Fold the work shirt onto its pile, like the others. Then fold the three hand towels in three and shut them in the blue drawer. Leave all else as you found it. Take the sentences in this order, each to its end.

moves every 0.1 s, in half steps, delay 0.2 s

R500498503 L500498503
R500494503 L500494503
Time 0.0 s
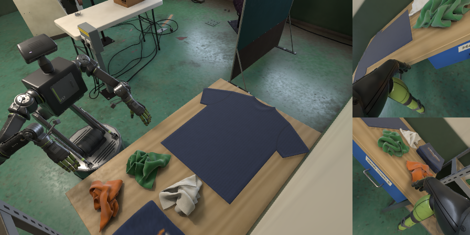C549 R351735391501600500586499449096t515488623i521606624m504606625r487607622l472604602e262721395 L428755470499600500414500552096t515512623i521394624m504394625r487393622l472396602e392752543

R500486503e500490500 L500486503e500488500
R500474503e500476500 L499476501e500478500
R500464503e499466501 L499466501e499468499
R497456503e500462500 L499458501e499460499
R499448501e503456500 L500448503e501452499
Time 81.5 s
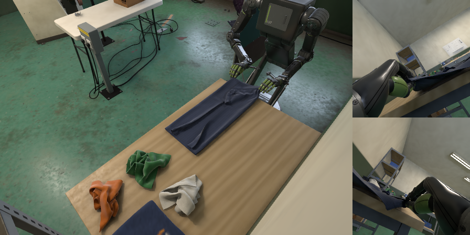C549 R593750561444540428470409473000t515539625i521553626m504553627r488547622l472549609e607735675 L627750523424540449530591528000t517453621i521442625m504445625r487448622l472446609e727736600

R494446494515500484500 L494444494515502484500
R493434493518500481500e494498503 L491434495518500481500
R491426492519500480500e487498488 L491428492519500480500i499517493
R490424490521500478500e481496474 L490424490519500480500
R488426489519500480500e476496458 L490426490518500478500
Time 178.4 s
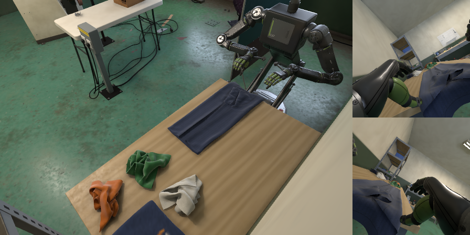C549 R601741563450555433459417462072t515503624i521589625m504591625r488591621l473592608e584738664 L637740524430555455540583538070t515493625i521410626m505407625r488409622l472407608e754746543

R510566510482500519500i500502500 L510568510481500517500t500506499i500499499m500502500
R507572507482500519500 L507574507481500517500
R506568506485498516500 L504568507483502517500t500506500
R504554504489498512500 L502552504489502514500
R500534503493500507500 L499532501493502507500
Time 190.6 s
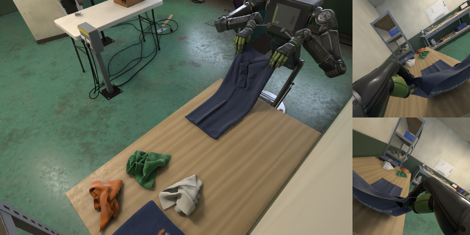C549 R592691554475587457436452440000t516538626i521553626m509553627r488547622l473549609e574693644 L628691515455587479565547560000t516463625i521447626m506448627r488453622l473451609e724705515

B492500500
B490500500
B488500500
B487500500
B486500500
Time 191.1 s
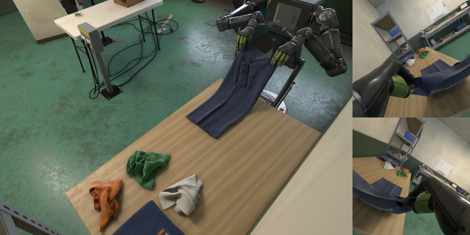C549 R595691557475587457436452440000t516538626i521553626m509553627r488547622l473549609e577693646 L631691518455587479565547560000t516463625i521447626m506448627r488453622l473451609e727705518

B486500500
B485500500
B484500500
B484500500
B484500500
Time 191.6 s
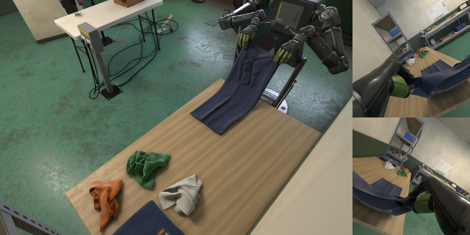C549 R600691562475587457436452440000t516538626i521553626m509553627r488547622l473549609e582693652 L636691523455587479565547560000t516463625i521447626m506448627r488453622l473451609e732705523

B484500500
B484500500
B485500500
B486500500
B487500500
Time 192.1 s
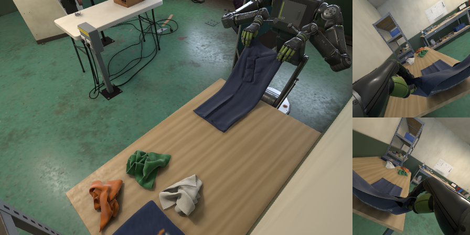C549 R607691568475587457436452440000t516538626i521553626m509553627r488547622l473549609e589693658 L643691529455587479565547560000t516463625i521447626m506448627r488453622l473451609e739705529

B488500500
B489500500
B491500500
B493500500
B495500500
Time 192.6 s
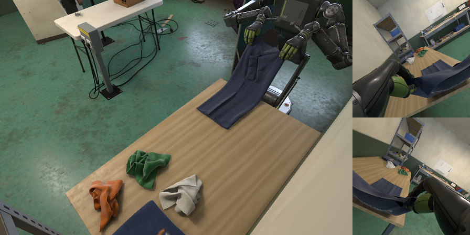C549 R612691573475587457436452440000t516538626i521553626m509553627r488547622l473549609e594693662 L648691534455587479565547560000t516463625i521447626m506448627r488453622l473451609e744705533

B496500500
hold
hold
hold
hold
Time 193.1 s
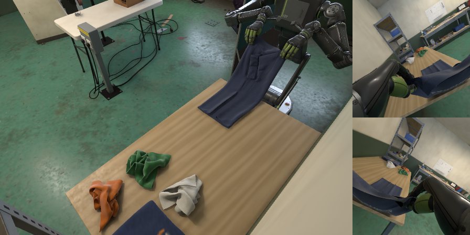C549 R613691574475587457436452440000t516538626i521553626m509553627r488547622l473549609e596693664 L649691535455587479565547560000t516463625i521447626m506448627r488453622l473451609e746705535

hold
hold
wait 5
R499510501503500497500 L499510501503500497500
R497522500506500494500 L497522500504500496500
R499528499506500494500 L497526500506500494500
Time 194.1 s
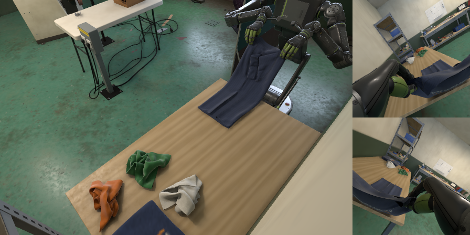C549 R613691574475587457436452440000t516538626i521553626m509553627r488547622l473549609e596693664 L649691535455587479565547560000t516463625i521447626m506448627r488453622l473451609e746705535

R499528499506500494500 L500526500506500494500
R499526499507500493500 L499526499506500494500
R499524501506500494500 L499524499506500494500
R500514503503500497500 L499514501
R500504503
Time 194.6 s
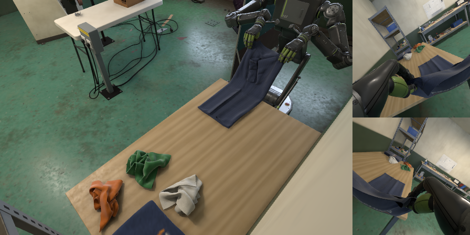C549 R612699573480590462433459438000t516538626i521553626m509553627r488547622l473549609e597696665 L649699534460590484567541562000t516463625i521447626m506448627r488453622l473451609e746706536

hold
R501498501
hold
L501498501
hold
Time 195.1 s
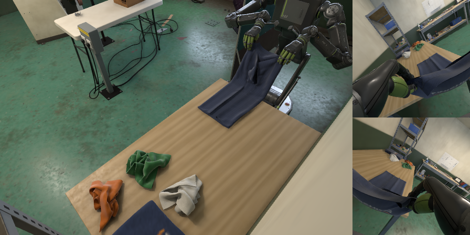C549 R612701573482591463433461437000t516538626i521553626m509553627r488547622l473549609e597696665 L648701534461591485567539563000t516463625i521447626m506448627r488453622l473451609e747707537

hold
hold
hold
B501500500
B502500500
B503500500
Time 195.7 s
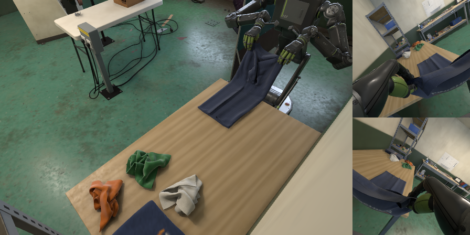C549 R612701573482591463433461437000t516538626i521553626m509553627r488547622l473549609e597696665 L648701534461591485567539563000t516463625i521447626m506448627r488453622l473451609e747707537

B503500500
B504500500
B505500500
B506500500
B507500500
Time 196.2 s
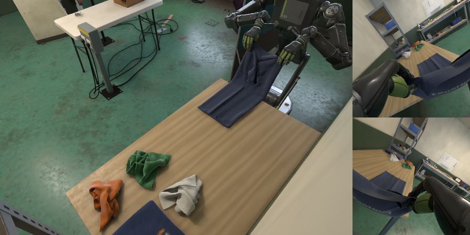C549 R611701572482591463433461437000t516538626i521553626m509553627r488547622l473549609e596696664 L647701533461591485567539563000t516463625i521447626m506448627r488453622l473451609e746707536

B508500500
B508500500
B509500500
B510499500
B510499500
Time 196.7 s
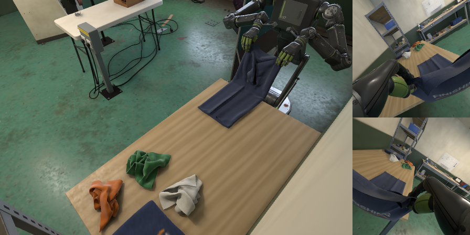C549 R608701569482591463433461437000t516538626i521553626m509553627r488547622l473549609e593696662 L644701530461591485567539563000t516463625i521447626m506448627r488453622l473451609e743707533

B510500500
B511500500
B513500500
B513500500
B513500500
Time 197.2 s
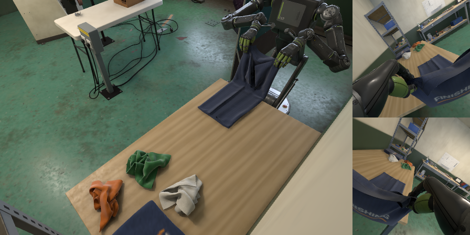C549 R604701566482591463433461437000t516538626i521553626m509553627r488547622l473549609e589696658 L640701527461591485567539563000t516463625i521447626m506448627r488453622l473451609e739707529

B514500500
B515500500
B515499500
B515499500
B515500500
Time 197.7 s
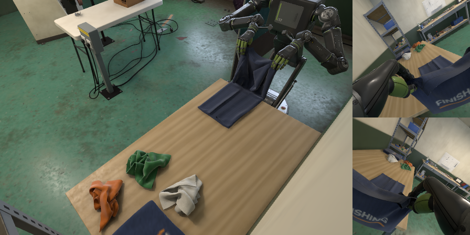C549 R598701560482591463433461437000t516538626i521553626m509553627r488547622l473549609e583696653 L634701522461591485567539563000t516463625i521447626m506448627r488453622l473451609e733707524

B516500500
B516500501
B516500501
B517500500
B518499500
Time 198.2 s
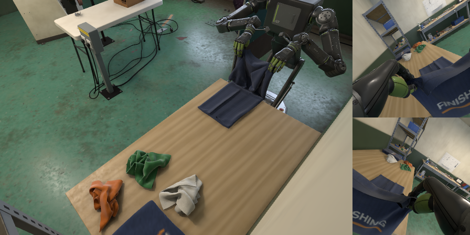C549 R592701554482591463433461437000t516538626i521553626m509553627r488547622l473549609e577696647 L628701516461591485567539563000t516463625i521447626m506448627r488453622l473451609e727707519

B517499500
B517500500
B518500500
B518500500
B517500500
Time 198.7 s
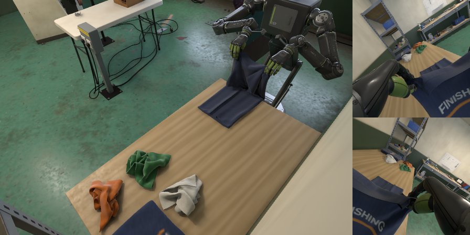C549 R585701548482591463433461437000t516538626i521553626m509553627r488547622l473549609e570696641 L621701510461591485567539563000t516463625i521447626m506448627r488453622l473451609e720707513

B517500500
B518499500
B518499500
B518500500
B517500500
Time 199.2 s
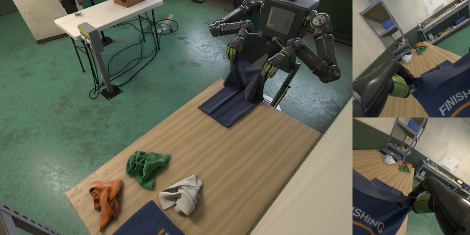C549 R578701542482591463433461437000t516538626i521553626m509553627r488547622l473549609e563696635 L614701503461591485567539563000t516463625i521447626m506448627r488453622l473451609e713707506

B517500500
B517500500
B517499500
B516499500
B516500500
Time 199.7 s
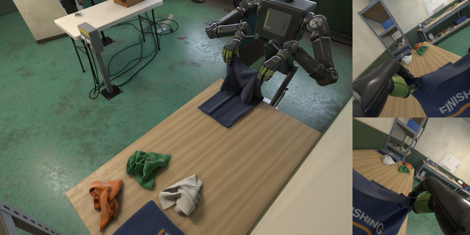C549 R571701536482591463433461437000t516538626i521553626m509553627r488547622l473549609e556696628 L607701497461591485567539563000t516463625i521447626m506448627r488453622l473451609e706707500

B515500500
B515500500
B515500500
B514500500
B514499500
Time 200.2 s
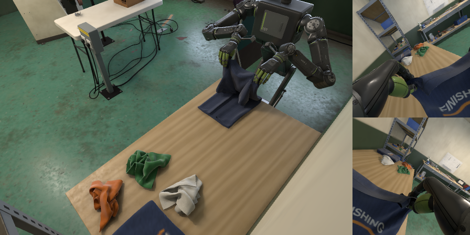C549 R565701530482591463433461437000t516538626i521553626m509553627r488547622l473549609e550696623 L601701491461591485567539563000t516463625i521447626m506448627r488453622l473451609e700707494

B513499500
B513500501
B512500501
B512500500
B511500500
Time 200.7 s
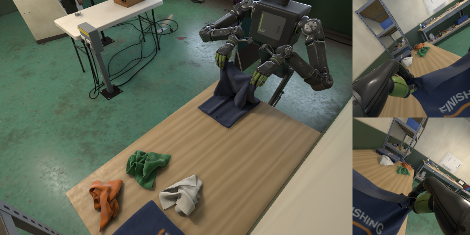C549 R560701525482591463433461437000t516538626i521553626m509553627r488547622l473549609e544696618 L596701486461591485567539563000t516463625i521447626m506448627r488453622l473451609e694707489

B510500500
B509500500
B509500500
B508500500
B507500500
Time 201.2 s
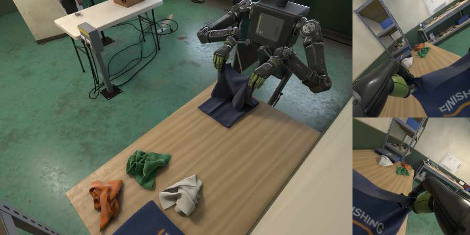C549 R556701521482591463433461437000t516538626i521553626m509553627r488547622l473549609e540696614 L592701483461591485567539563000t516463625i521447626m506448627r488453622l473451609e690707486

B506500500
B506500500
B505499500
B504499500
B504500500
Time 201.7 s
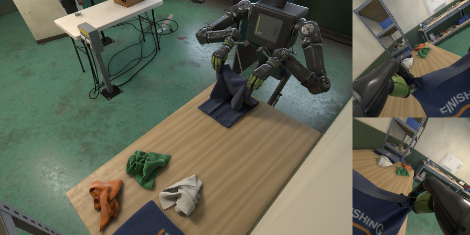C549 R553701519482591463433461437000t516538626i521553626m509553627r488547622l473549609e537696611 L589701480461591485567539563000t516463625i521447626m506448627r488453622l473451609e688707483

hold
B502500500
hold
hold
hold
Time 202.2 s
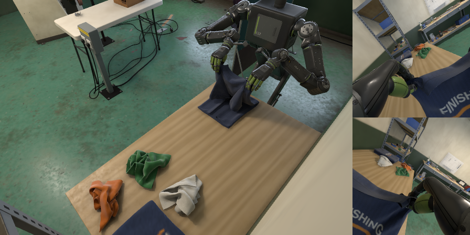C549 R552701518482591463433461437000t516538626i521553626m509553627r488547622l473549609e536696610 L588701479461591485567539563000t516463625i521447626m506448627r488453622l473451609e686707482

hold
hold
hold
hold
hold
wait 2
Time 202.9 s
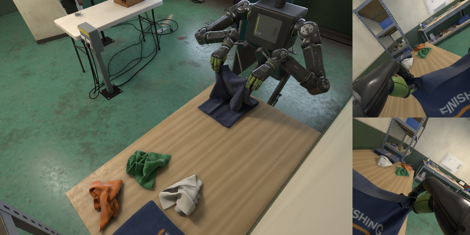C549 R552701518482591463433461437000t516538626i521553626m509553627r488547622l473549609e536696610 L588701479461591485567539563000t516463625i521447626m506448627r488453622l473451609e686707482

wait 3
R499500501504500496500 L499500501504500496500
R497504500508500491500 L497504500508500491500
R494508497512500487500 L494510497512500487500
R491514495515500484500 L491512495515500484500
R490518493516500480500 L490516490518500481500
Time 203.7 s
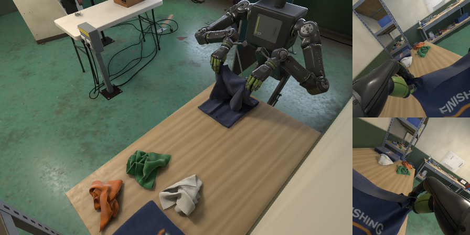C549 R551702518485593466432465436000t516538626i521553626m509553627r488547622l473549609e536696609 L588702479464593488568535564000t516463625i521447626m506448627r488453622l473451609e684706481

R488520492518500478500 L490520490519500480500
R488520492519500480500 L487522490518500478500
R487522490519500480500 L486522489518500478500
R486524489519500480500 L484524488519500480500
R484526488519500480500 L486526486519500480500
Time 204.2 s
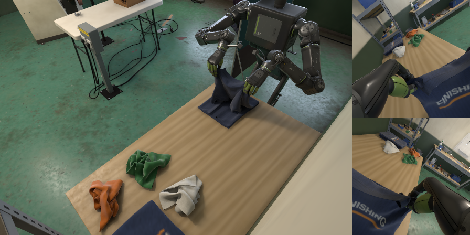C549 R549707516502598481427488432000t516538626i521553626m509553627r488547622l473549609e536695606 L585707477481598503573512568000t516463625i521447626m506448627r488453622l473451609e676704480

R483528486519500480500 L484528485519500480500
R483530486518500478500 L483528486519500480500
R484530485518500478500 L483530486519500480500
R481532485518500481500 L483532483516500480500
R480534484517500483500 L481534482515500481500
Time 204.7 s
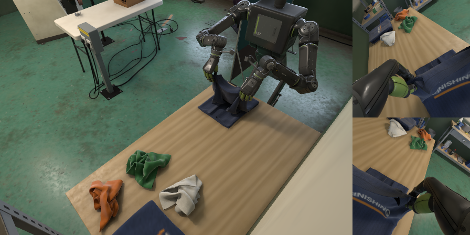C549 R545715512521598499428515433000t516538626i521553626m509553627r488547622l473549609e538694600 L581715474501598522573484567000t516463625i521447626m506448627r488453622l473451609e666702480

R478536482515500484500 L478536479515498484500
R477538478515500484500 L477538478514498486500
R475542477515500484500 L475540477514500486500
R475542477514500486500 L474542478515500484500
R477544478514500486500 L474544478514500486500
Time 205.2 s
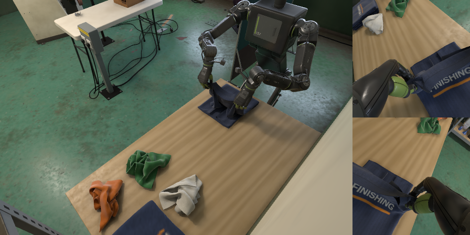C549 R540725508538591515433538437000t516538626i521553626m509553627r488547622l473549609e541692591 L576725469517591536568462563000t516463625i521447626m506448627r488453622l473451609e655699481

R477544481508502491500 L478542479508500491500
R480542484503502497500 L480540481
R481540485 L481540482
R483540483497500503500 L483540483496500502500
R483540486496500504500 L484540485494500503500
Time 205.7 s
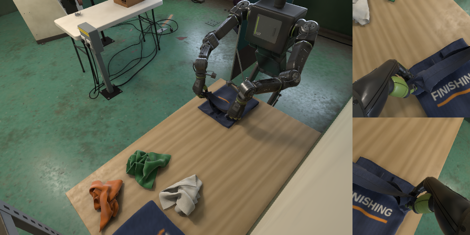C549 R533737502547585524437551442000t516538626i521553626m509553627r488547622l473549609e548689579 L569737463527585546563448558000t516463625i521447626m506448627r488453622l473451609e642694485

R484536488496500504500 L484536488
R490528490 L488528492497498503500
R494520494 L491518495
R497508500 L497508497497500503500
R500500503499500501500
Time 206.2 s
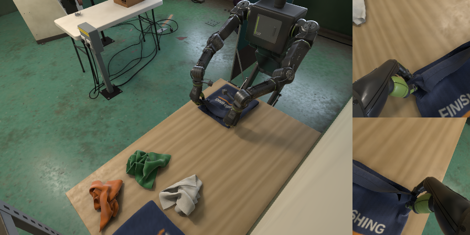C549 R529748497546586522436549440000t516538626i521553626m509553627r488547622l473549609e554686571 L565748458526586544564451559000t516463625i521447626m506448627r488453622l473451609e636692488

L503498503
R503496506499500501500
hold
hold
hold
